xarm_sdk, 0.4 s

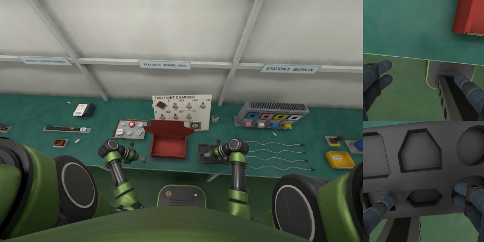R 334 -197 143, 1 1 -100, 0 -100 -1, 81, tips 0 -49 145, 12 50 147, -12 49 146. L 296 292 132, 0 1 -100, 0 -100 -1, 89, tips 0 54 145, 12 -52 146, -12 -52 146. Base. Camera 94 -13 995, 51 3 -86, 5 -100 -1
right.set_servo_cartesian([334.2, -197.0, 142.9, -179.5, -0.4, -0.3])
right.set_gripper_position(547)
right.move_thumb(0.0, -49.0, 145.2)
right.move_index(11.5, 49.6, 146.6)
right.move_middle(-11.5, 48.8, 146.5)
left.set_servo_cartesian([296.2, 291.7, 132.0, -179.4, 0.1, -0.1])
left.set_gripper_position(600)
left.move_thumb(0.0, 53.7, 145.4)
left.move_index(11.5, -52.5, 146.4)
left.move_middle(-11.5, -52.5, 146.4)
base.move(0.0, 0.0, 0.0)

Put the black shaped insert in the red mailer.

right.set_servo_cartesian([337.5, -186.5, 144.2, -180.1, -0.3, -0.3])
right.set_gripper_position(448)
right.move_thumb(0.0, -31.5, 144.4)
right.move_index(11.5, 33.2, 146.3)
right.move_middle(-11.5, 33.5, 146.3)
left.set_servo_cartesian([299.7, 302.1, 127.4, -180.0, 0.3, -0.1])
left.set_gripper_position(602)
left.move_thumb(0.0, 53.9, 145.4)
left.move_index(11.5, -52.9, 146.4)
left.move_middle(-11.5, -52.9, 146.4)
base.move(33.1, 89.5, -0.1)
